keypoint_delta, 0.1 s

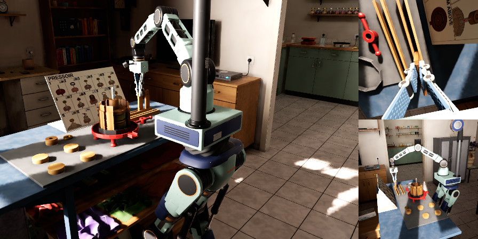R -224 427 1691, 0 100 0, -76 0 64, 7. Base. Camera 1363, 0 33 94, 100 -1 0

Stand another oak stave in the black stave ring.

R500483499495500505505500497 B500500500
